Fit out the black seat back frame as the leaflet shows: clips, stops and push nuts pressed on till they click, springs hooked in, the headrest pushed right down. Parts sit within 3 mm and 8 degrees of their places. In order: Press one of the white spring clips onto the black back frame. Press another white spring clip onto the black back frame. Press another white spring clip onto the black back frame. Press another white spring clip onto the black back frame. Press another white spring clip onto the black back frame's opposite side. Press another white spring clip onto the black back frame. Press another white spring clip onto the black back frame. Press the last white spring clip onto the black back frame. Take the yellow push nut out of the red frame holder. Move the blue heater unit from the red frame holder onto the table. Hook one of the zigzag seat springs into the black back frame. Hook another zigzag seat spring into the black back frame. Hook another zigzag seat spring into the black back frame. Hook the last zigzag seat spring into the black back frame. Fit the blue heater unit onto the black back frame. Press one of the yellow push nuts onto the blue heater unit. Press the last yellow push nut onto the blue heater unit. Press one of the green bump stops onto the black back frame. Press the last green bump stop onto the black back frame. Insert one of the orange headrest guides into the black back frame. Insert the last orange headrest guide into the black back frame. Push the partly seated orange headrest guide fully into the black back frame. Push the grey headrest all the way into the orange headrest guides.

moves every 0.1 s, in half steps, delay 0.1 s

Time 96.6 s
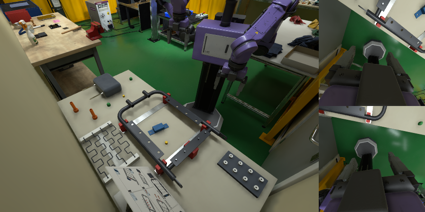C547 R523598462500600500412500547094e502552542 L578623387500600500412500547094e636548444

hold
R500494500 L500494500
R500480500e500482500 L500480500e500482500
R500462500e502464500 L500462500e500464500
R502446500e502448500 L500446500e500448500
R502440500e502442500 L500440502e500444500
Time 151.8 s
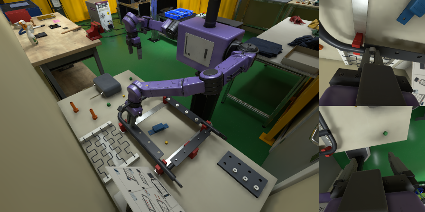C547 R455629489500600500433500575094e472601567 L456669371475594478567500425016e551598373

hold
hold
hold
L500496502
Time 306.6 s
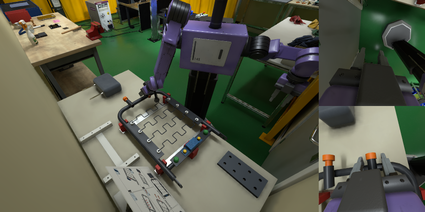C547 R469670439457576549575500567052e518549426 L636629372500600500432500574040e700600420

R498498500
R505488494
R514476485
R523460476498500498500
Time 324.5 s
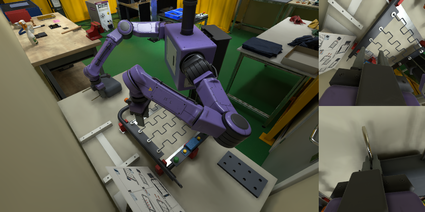C547 R394684446502600503425500566010e443588498 L480629347500600500531500595040e553600315

R567498497500458498500
R568498501500456498500
R570498506500454498500
R570498508500454498500e503480530
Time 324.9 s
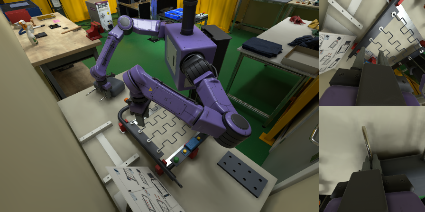C547 R405684445501600503412500548010e444583501 L480630347500600500531500595040e553600315

R565498511500452498500
R563498511500452498500
R561498515500452498500
R561498517500454498500
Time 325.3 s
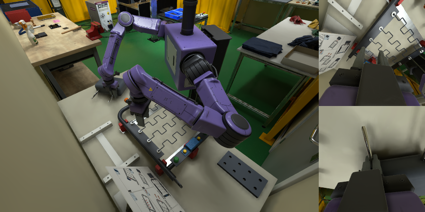C547 R416684447500600503403500523009e444579506 L480630347500600500531500595040e553600315

R560498521500454498500
R558498522500454498500
R556500526500452500500e504492535
R554500526500452500500e504494535
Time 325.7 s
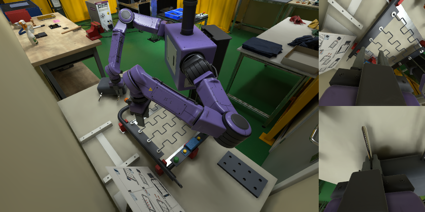C547 R425684450500600503400500497009e445576510 L480630347500600500531500595040e553600315

R551500528500452500500e504498535
R551500530500454498500
R551500532500454498500
R549500533500454498500
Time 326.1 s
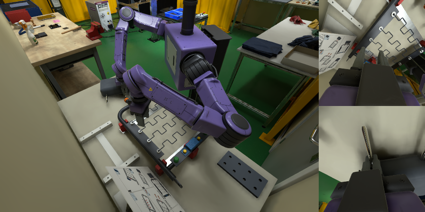C547 R434684454498600503405499469010e446575516 L480630347500600500531500595040e553600315

R547500533500456498500
R543500531500458498500
R542500525500466498500e505502525
R538500520500470498500e505502525
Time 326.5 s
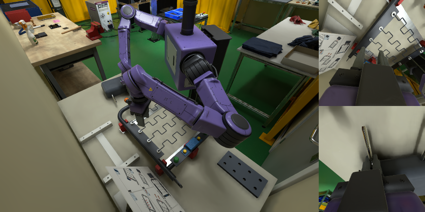C547 R441684459498600502416499446009e447574521 L480630347500600500531500595040e553600315

R535500514500480498500e503504512
R531500509500486500500e503500508 L500500500
R522500504
R512500501500496500500
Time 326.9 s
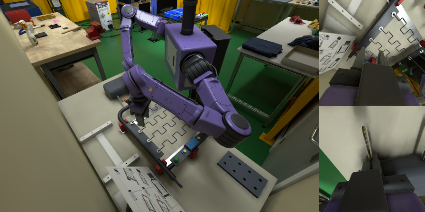C547 R447684462498600502424500435009e448574524 L480629347500600500531500595040e553600315

hold
hold
hold
L491504513
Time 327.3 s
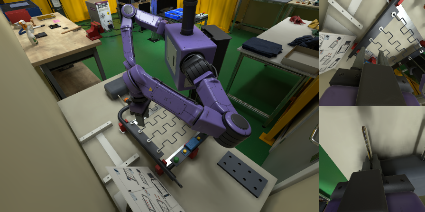C547 R449684462498600502425499434009e448574524 L480630347500600500531500595040e553600315

L479510530502502500500
L460518558504508496500
L445524581507514495500
L429532603509518491500
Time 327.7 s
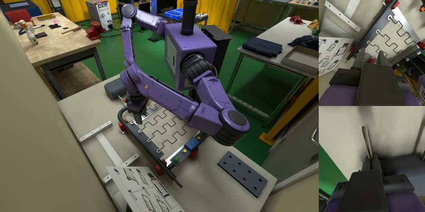C547 R449684462498600502425500434010e448574524 L475632354502600501534498594040e546591314

R500500500 L419538616511522491494
L414542625513524489500e349402542
L412542629513526489500
L414544629513526489500
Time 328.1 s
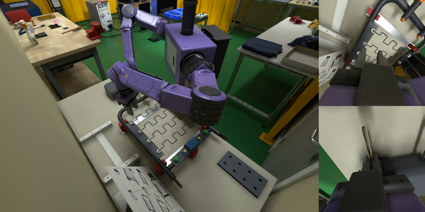C547 R449684462498600502425499434010e448574524 L463637371509600505543492590034e530575318

L414546629513528489500
L416548630513526489500e354500587
L418550630513526489500e361520594
L420554630513526487500e370538601
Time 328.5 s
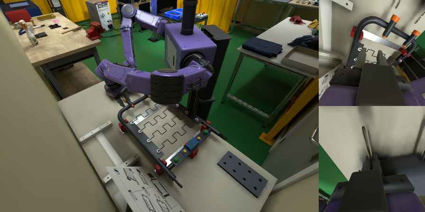C547 R449684462498600502425500434010e448574524 L449645391517598509555483581034e503569330

L422558628511526487500e379550610
L426564627511526487500
L432570623509526487500
L448578611509524487500
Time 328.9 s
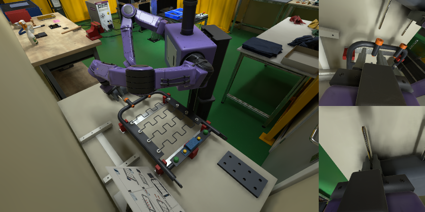C547 R449684462498600502425500434010e448574524 L437654412527596512565473571034e483576348

L464582593507520489500
L483574565505514492500e469566567
L496558538
R500500500 L502536518502504500500
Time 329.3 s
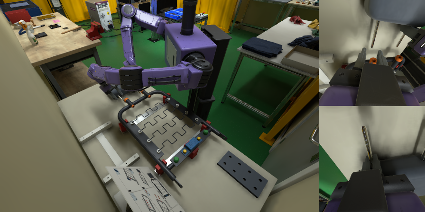C547 R449684462498600502425499434009e448574524 L431667426535593511570466563034e472587366

hold
hold
hold
hold
L497508508502498502500
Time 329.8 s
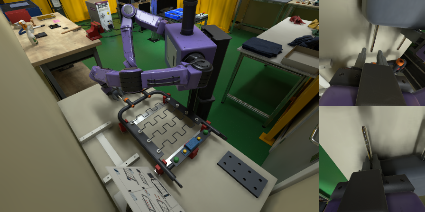C547 R449684462498600502425500434009e448574524 L431670428535593511571466562034e471591368

L494518519506496505500
L484530536511494509500
L477534550515492514500
L472536557516492516500
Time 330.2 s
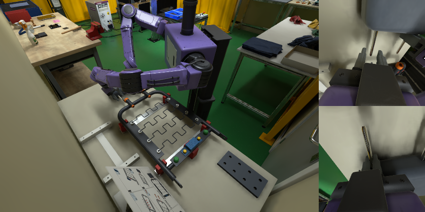C547 R449684462498600502425500434009e448574524 L429674432531594517570466562034e470593370

L472538557516492516500
L481538544513494511500
L493538531
L498534520
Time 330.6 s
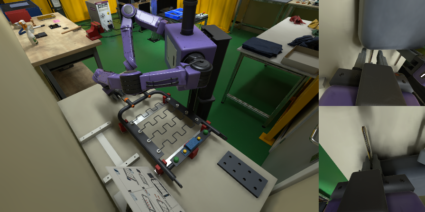C547 R449684462498600502425500434009e448574524 L426680440524594525571466562034e469598373

L500528516
L501518510
Le500510502
hold
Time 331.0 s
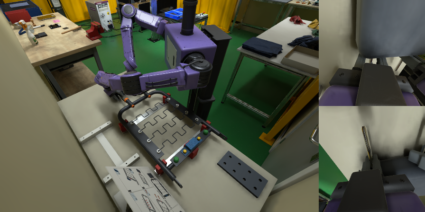C547 R449684462498600502425500434009e448574524 L426684442523594525571466562034e469600375

L500500500
hold
L500500500500500500466
hold
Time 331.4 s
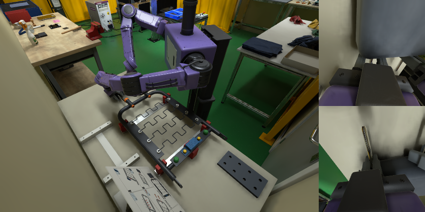C547 R449684462498600502425500434009e448574524 L426684442523594525571466562031e469601374

hold
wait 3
R500488500 L500488500
R500476498 L502476498
R503464494 L505464494
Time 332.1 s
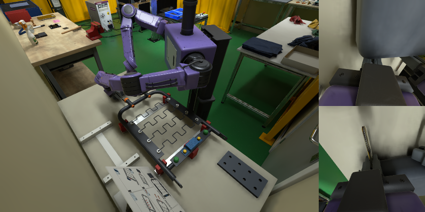C547 R449684462498600502425500434009e448574524 L426683442524594525570466562009e469601375

R507460491502500500500 L507460491
R510458485 L511458487
R512460483 L512460483502500500500
R510462485 L511462487
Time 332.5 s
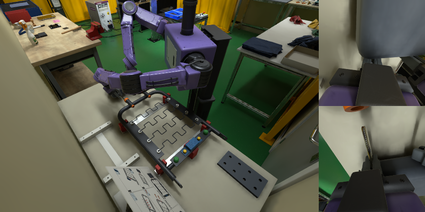C547 R450677461498600502425500434009e450570525 L427677440524594525570466562009e470596372

R507466491e508484503 L509466491e507484475
R505476494 L505476494
R502486498500498502500 L502486498
hold
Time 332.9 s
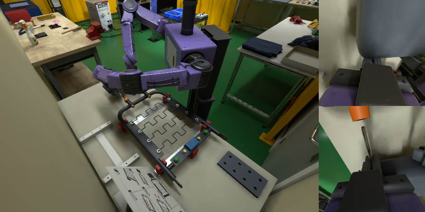C547 R451673459499600502425500434009e451567525 L428672439524594525570466563009e470593368

hold
hold
R502498496502500502500 L504498496502500502500
R507498493 L507498495504500502500
R507500489504500502500 L509498491504500504500
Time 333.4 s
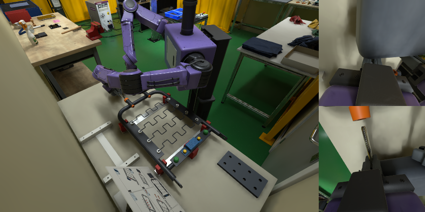C547 R451672459498600502425500433009e451567524 L428672439524594525570466563009e471593367

R509500487504500502500 L509500489
R509498487 L509498489
R509498489 L509498491
L507498495
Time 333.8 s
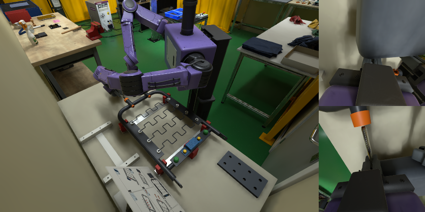C547 R452673457497600503425500433009e451566522 L429672437522594526571466562009e471592365

hold
hold
hold
R507498491 L509498493
R516498484 L516498484
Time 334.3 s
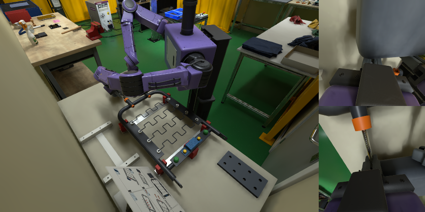C547 R453673456497600503425500433009e450566520 L430672436522594526571466562009e472592364

R523498474 L525498477
R528498469 L527498471
R528498467 L528498469
R528498467e496498459 L528498469
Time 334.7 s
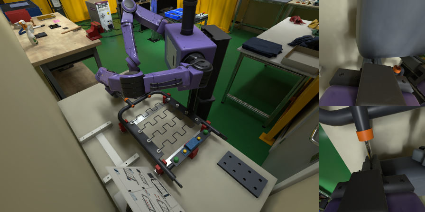C547 R457673453497600503425500433010e450565517 L434672432522594526571466562009e473590360

R526498467e496500461 L528498469502500500500
R526500469e496500461 L527500471
R523498470e498498464 L525498473
R521498474 L523498476
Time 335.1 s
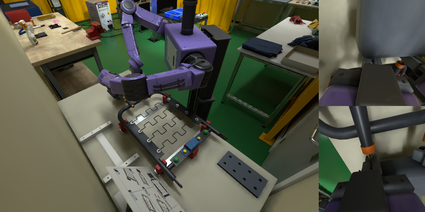C547 R461672448498600504425501433009e449565511 L438672427522594526571466562009e476589354

R514498481 L516498484
hold
hold
R500500500
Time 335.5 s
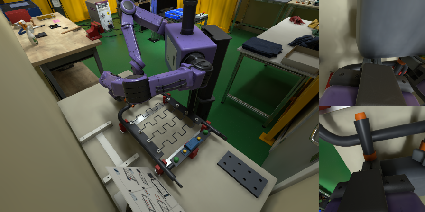C547 R463672445498600504425501434009e449565506 L440672424522594526571466562009e478588351

hold
hold
hold
R498498498502500502524 L500498500502500500524
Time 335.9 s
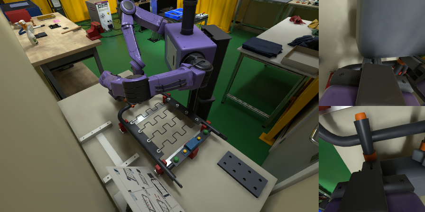C547 R463672445498600503425500434009e449565506 L440672424522594526571466562009e478588351

hold
L498498500
hold
hold
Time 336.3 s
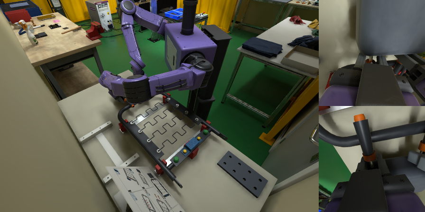C547 R463672444497600504425500434033e449565506 L441672424522594526571466562033e478588351

hold
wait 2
R500498500 L500498500e503508494
R502484500 L496484496
R502466498 L493466489
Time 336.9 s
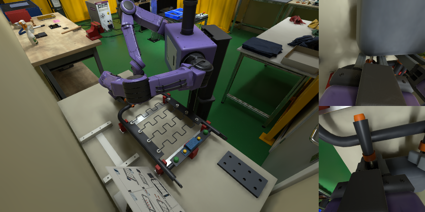C547 R463672444497600504425500434033e449565506 L440672424522594526571466562033e478588351

R502444498 L488446485
R500430498498500500500 L488434477
R485420508496500498500e520472558 L496420459498500504500
R463418522494500495500e519484587 L507410436495500506500
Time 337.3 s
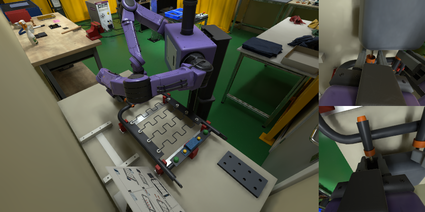C547 R463665444497600504425500434033e452560508 L439665422522594527571466562033e480585349

R429430543489500489500 L528408408491500507500
R399448563485500486500 L546414388487500509500e587450419
R379472577484500484500 L564426374485500510500e606460411
R370492585482500484500 L573436369485500510500e618476410
